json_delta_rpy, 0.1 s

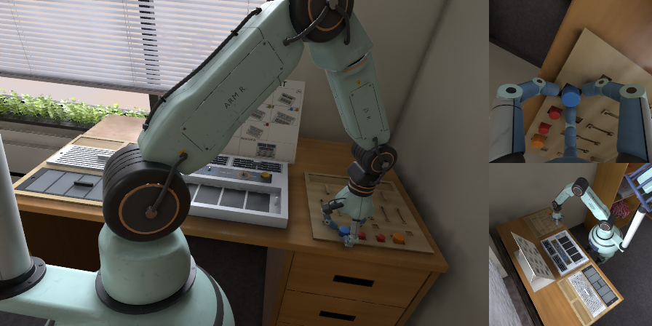R 211 -413 9, 0 0 -100, 100 3 0, 38, tips 0 -27 132, 23 14 133, -23 13 132. Base. Camera -364 -177 562, 84 7 -54, 13 -99 7

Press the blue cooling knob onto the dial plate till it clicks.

{"arm": {"grip": 0.26, "thumb": {"thumb_x": 0.0, "thumb_y": 2.5, "thumb_z": 0.0}, "index": {"index_x": -1.5, "index_y": -1.2, "index_z": -0.3}, "middle": {"middle_x": 2.5, "middle_y": -1.2, "middle_z": 0.3}}}
